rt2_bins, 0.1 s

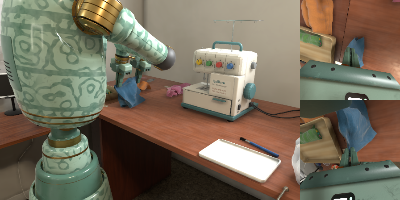R 331 151 114, -3 26 -97, 16 -95 -26, 6. L 453 167 115, -5 25 -97, 17 -95 -25, 2. Base. Camera -243 -908 416, 56 77 -31, 81 -59 0

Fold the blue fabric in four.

0 127 131 138 142 130 130 242 128 130 139 142 131 128 245 128 128 128
